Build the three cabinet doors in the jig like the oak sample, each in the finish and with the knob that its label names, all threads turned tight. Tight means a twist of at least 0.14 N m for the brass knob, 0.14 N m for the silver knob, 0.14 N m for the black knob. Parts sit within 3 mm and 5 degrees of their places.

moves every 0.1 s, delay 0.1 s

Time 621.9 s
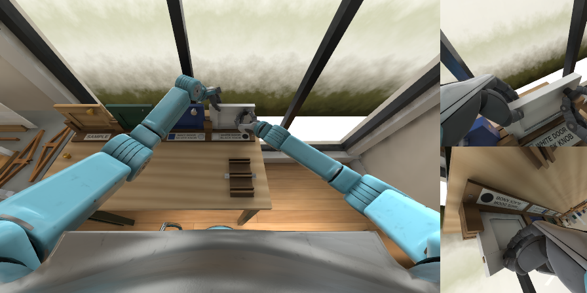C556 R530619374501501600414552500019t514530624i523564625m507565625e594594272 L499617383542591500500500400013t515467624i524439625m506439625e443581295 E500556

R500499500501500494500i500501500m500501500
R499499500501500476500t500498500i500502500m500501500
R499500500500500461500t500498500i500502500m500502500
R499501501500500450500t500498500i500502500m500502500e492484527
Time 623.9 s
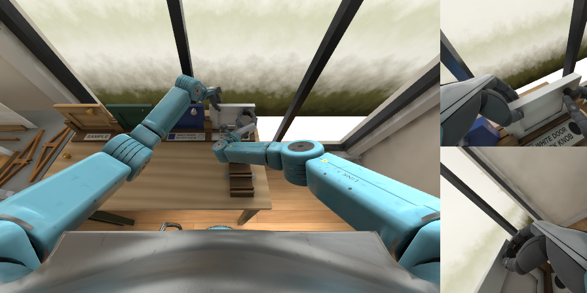C556 R529618374500499600600504500019t516530624i524564625m506565624e551583293 L499617383542591500500500400013t515467624i524440625m506439625e443581295 E500556

R501501500499500531500
R501501501499500541500
R501501501500500546500
R500501500500500547500
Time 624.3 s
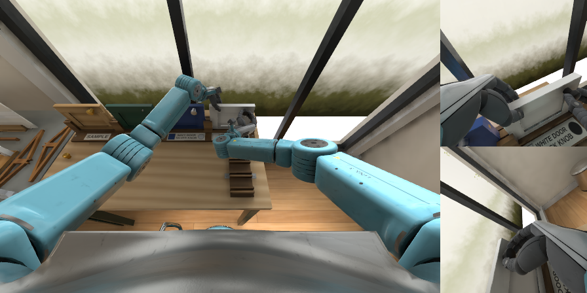C556 R529618374500500600591542500019t516529624i523563625m506564625e560582295 L499617383542591500500500400013t515467624i524440625m506439625e443581295 E500556

R500500500500500547500
R500500500500500547500
R500500500500500544500
R500500500500499538500
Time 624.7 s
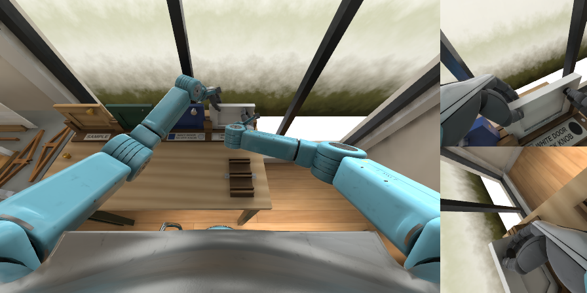C556 R529618374501499600543590500019t515530624i523563625m506564625e574583292 L499617383542591500500500400013t515467624i524440625m506439625e443581295 E500556

R500500500500499526500
R500500500500500512500
hold
hold
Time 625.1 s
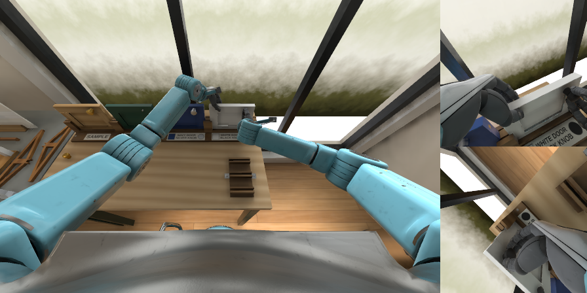C556 R529618374501500600505600500019t515530624i523563625m506564625e582585288 L499617383542591500500500400013t515467624i524440625m506439625e443581295 E500556

R500500500500499513500
R500500501500499528500
R500501500500500539500
R500500500500500546500
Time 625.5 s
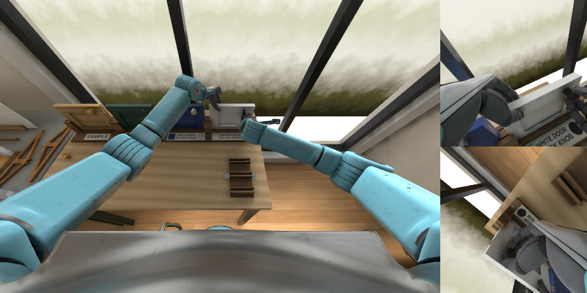C556 R529618374500500600486599500019t515530624i523563625m506564625e586586285 L499617383542591500500500400013t515467624i524440625m506439625e443581295 E500556

R500500500500500550500
R501500500500500549500
R501500500500500543500
R500500500501499535500t501510497i500496499m500495498
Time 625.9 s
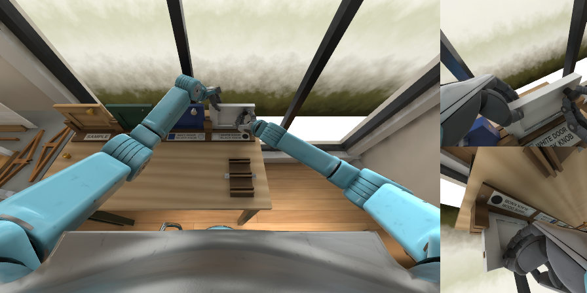C556 R529619374501501600426567500019t515530624i523563625m506564625e594592275 L499617383542591500500500400013t515467624i524440625m506439625e443581295 E500556

R500500500501499520500t500503499i500499499m500498499
R500500500501500503500t500499500i500501500m500501500
R500499500500500484500t500498500
R499499500500500468500t500498500i499501500m500501500
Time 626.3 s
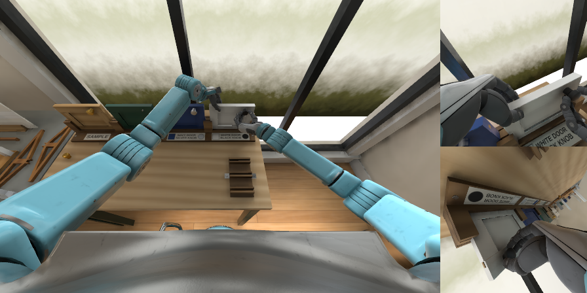C556 R529619374500500600409541500021t514529624i524564625m507566625e594595270 L499617383542591500500500400013t515467624i524440625m506439625e443581295 E500556

R500500501500500455500t500498500i500502500m500502500e496484524
R500501501500500447500
R499500500500500443500i500501500
R500500500500500442500t500499500i500501500
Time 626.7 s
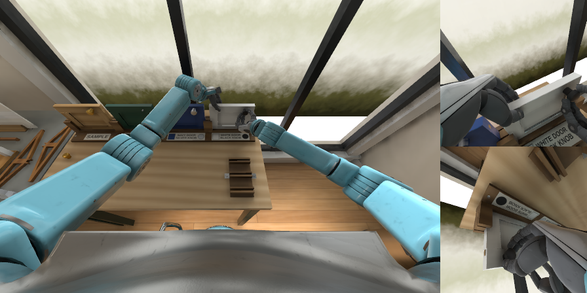C556 R529619374500500600447585500025t515527624i524566625m506567625e592589279 L499617383542591500500500400013t515467624i524440625m506439625e443581295 E500556

R500500500500501442500i500501500
R499500500500501442500t500499500m500501500
R499500500500501442500i500501500
R499501500500500442500
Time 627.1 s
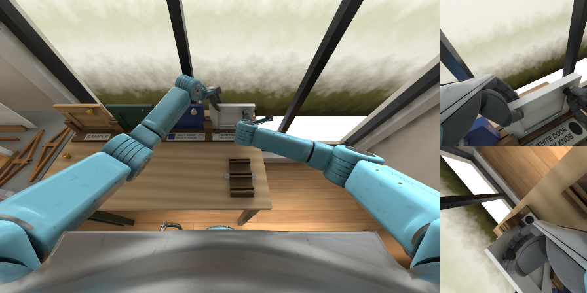C556 R529619374500499600529596501026t514526624i524567625m506568625e578583291 L499617383542591500500500400013t515467624i524440625m506439625e443581295 E500556

R499501500500500442500i500501500
R500501500500501444500t501501500i500498500m500498500
R500500501500501451500t501507500i500493500m500492500
R500500500500501460500t501500500i500499500m499500500
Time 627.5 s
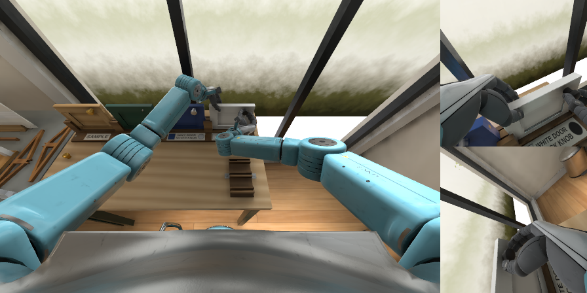C556 R529619374499500600591542501027t515526624i524568625m507569625e560581295 L499617383542591500500500400013t515467624i524440625m506439625e443581295 E500556

R500500500500500476500t501505499i500500499m500499499
R500501500500500490500t500509497i499499499m500498498
Rt501514497i499496499m500495498
R500501500500500502500t500510498i499497500m500497499
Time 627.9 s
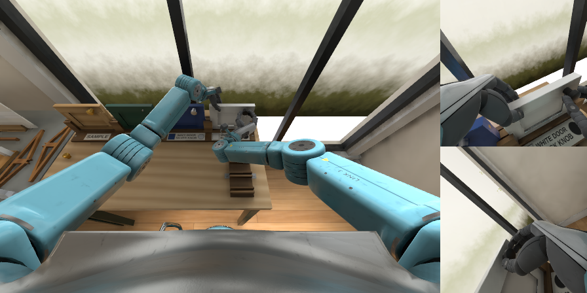C556 R529618374500499600600504500022t516529624i524565624m506566624e552582294 L499617383542591500500500400013t515467624i524440625m506439625e443581295 E500556

R501501500500500515500t500511497i500497499m500496499
R501501500499500531500i500496499
R501501500499500546500t500513496i500494498m500494498
R501501500500500555500i499494499
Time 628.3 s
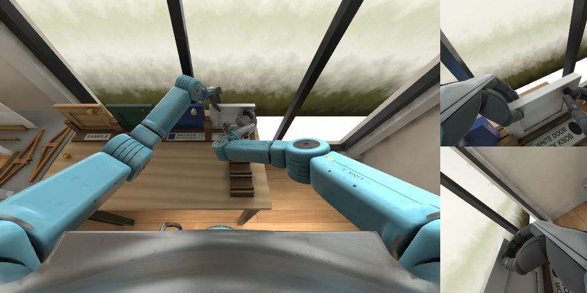C556 R529619374500500600597525500019t516530623i524564624m506565624e556582295 L499617383542591500500500400013t515467624i524440625m506439625e443581295 E500556

R501501500500500559500t501513497
R501501501500500560500
R501501501499500560500
R501501500499500560500
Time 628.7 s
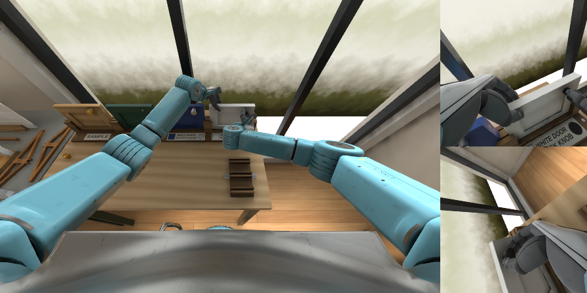C556 R529619374500499600548587500019t515530624i524563625m507564624e573583293 L499617383542591500500500400013t515467624i524440625m506439625e443581295 E500556

R500501500500500560500
R500501500500500560500
R500500500500499560500
R500500500500499558500
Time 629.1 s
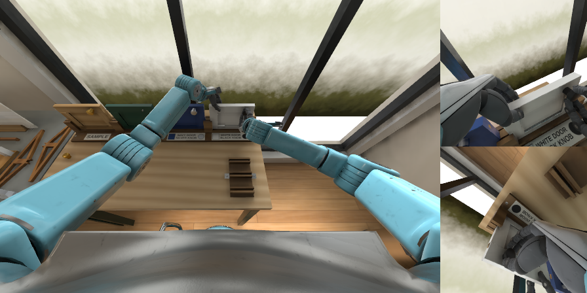C556 R529619374501500600466594500019t515530624i523563625m507564624e589587283 L499617383542591500500500400013t515467624i524440625m506439625e443581295 E500556

R500500500500500551500
R500500500500500542500t502510497i499497499m500496499
R500500500501500524500t501503499i500499499m500498499
R500500500501499506500t500499500i500501500m500501500
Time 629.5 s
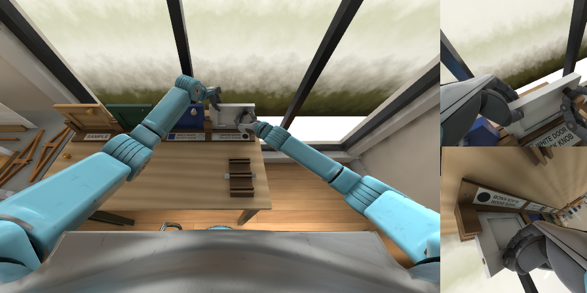C556 R529619374501501600412547500019t515530624i523564625m507565624e594594271 L499617383542591500500500400013t515467624i524439625m506439625e443581295 E500556

R500500500500499485500t500498500i500501500
R500499500500500469500t500498500i500502500m500502500
R500500500500500455500t500498500i500502500m500502500e496484524
R500500501500500447500
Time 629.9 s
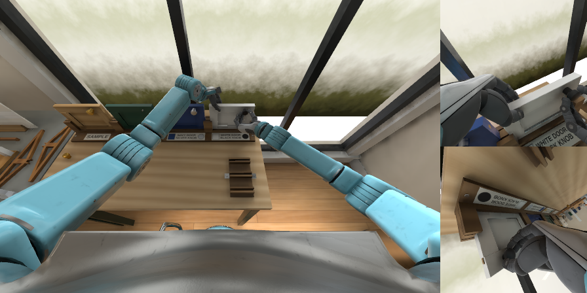C556 R529619374500500600420559500023t515528624i524565625m507566624e594592274 L499617383542591500500500400013t515467624i524440625m506439625e443581295 E500556

R499500501500500443500t500498500
R500500500500501442500i500501500
R500500500500501442500
R499500500500500442500i500502500
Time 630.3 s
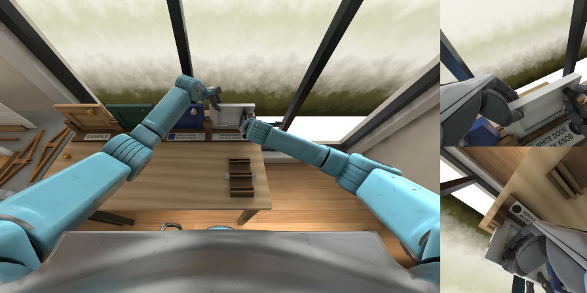C556 R529619374500500600487599500026t515526624i524567625m507568624e587585286 L499617383542591500500500400013t515467624i524440625m506439625e443581295 E500556

R499500500500500442500m500501501
R499500500500501442500
R499500501500501442500
R499501500500501444500t500502500i500499500m500497500
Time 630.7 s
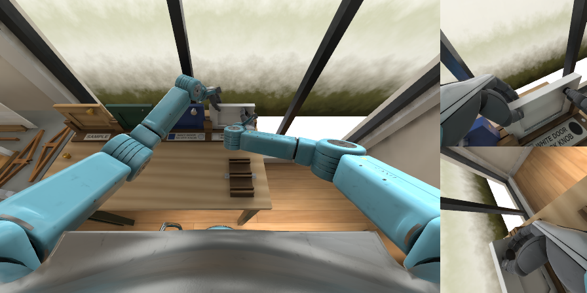C556 R529619374499500600566575501028t515526624i524569625m507569625e569581294 L499617383542591500500500400013t515467624i524440625m506439625e443581295 E500556

R500500500500500451500t500507501i500493501m500492500 Li497516494
R500500500500500460500t500510501i500490501m500495500
R500500500500500476500t500499500i500493500m500495500
R500501500500500491500t500501499i500498499m500498499
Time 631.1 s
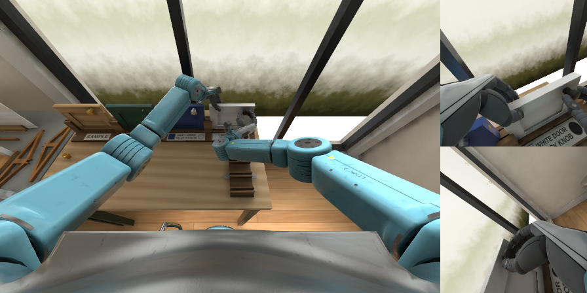C556 R529618374499500600599513501021t515528625i524564626m507564626e554582294 L499617383542591500500500400013t515467624i524439625m506439625e443581295 E500556

R500501500500500498500t500509497i499497498m500495498
R500501500500500501500t501517495i499495498m499494497
R500501500500500512500t501520494i499492498m499492497
R500501501500500525500t501519495
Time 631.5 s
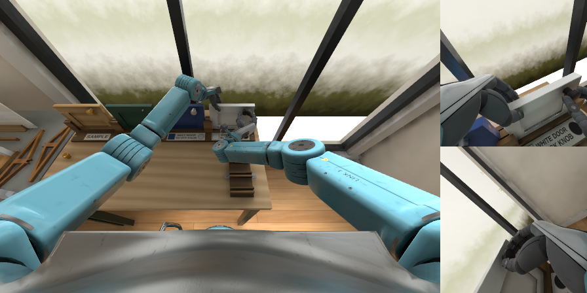C556 R529618374499499600600505501019t515529625i524563625m507563625e552582294 L499617383542591500500500400013t515467624i524440625m506439625e443581295 E500556

R501501501499500536500t501518495
R501501500499500543500
R501500500500500547500
R500500501500500547500
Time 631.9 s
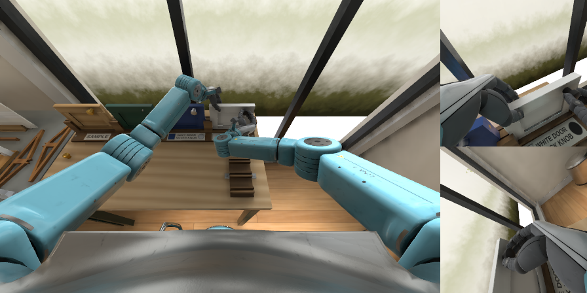C556 R529619374500500600587550501018t515530625i524562626m506563625e562581295 L499617383542591500500500400013t515467624i524440625m506439625e443581295 E500556

R500500501500500547500
R500500500500500546500
R501500500500500541500
R500500501500500532500
